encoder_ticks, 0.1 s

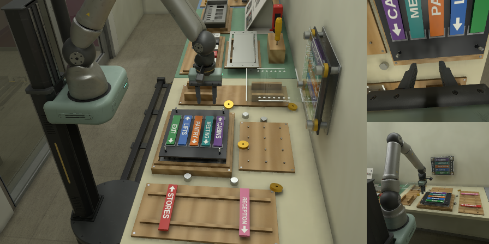R joints -12 29 -21 117 21 38 67, 490 -30 86, 0 4 -100, -100 0 0, 44. Torso joints 538. Base. Camera 606 -1113 786, -15 79 -59, 99 14 -7
1908,2382,1810,3374,2285,2477,2814,44,538,0,0,2048

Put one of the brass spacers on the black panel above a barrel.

1881,2423,1829,3305,2301,2508,2853,48,538,0,0,2048
